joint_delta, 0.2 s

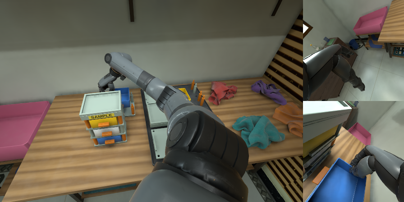R joints 29 54 -2 65 79 -76 -49, 609 -504 126, -2 2 -100, 79 61 0, 0, tips 17 39 123, 24 52 125, 6 52 124, -14 43 56. L joints 10 -9 5 144 -8 -115 -9, 427 269 244, 0 0 -100, -100 0 0, 96, tips 17 13 122, 29 -106 123, 6 -107 125, -18 -107 121. Torso joints 653. Base. Head -61 42. Camera 91 -73 654, 36 -65 -67, -87 -49 0

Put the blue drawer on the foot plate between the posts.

R501490494482496512486500t505532484i498482491m500486492r500500500 B500500500
